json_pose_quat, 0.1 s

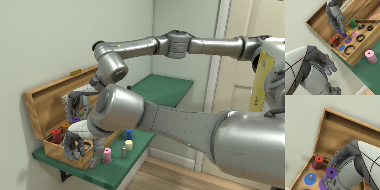R 714 270 121, 6 27 -96, 99 -15 3, 21, tips 15 32 134, 25 68 136, 7 70 135, -11 64 132. L 577 425 117, 10 4 -99, -95 31 -8, 38, tips 14 -24 134, 25 -77 135, 7 -78 135, -11 -79 132. Base. Camera 297 808 498, 29 -87 -39, -95 -32 3
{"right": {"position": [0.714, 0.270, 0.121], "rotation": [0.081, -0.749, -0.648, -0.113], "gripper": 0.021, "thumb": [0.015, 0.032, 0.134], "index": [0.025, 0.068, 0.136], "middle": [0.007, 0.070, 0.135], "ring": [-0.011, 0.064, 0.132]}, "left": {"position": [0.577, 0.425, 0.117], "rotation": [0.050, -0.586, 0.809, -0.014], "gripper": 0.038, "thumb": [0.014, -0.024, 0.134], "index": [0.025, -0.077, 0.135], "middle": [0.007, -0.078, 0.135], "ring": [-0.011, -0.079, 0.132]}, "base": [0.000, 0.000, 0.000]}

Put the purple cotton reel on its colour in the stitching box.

{"right": {"position": [0.714, 0.270, 0.122], "gripper": 0.007, "thumb": [0.015, 0.039, 0.133], "index": [0.024, 0.063, 0.134], "middle": [0.007, 0.069, 0.135]}, "left": {"position": [0.576, 0.425, 0.117], "thumb": [0.014, -0.023, 0.134], "middle": [0.007, -0.077, 0.135], "ring": [-0.011, -0.078, 0.132]}}
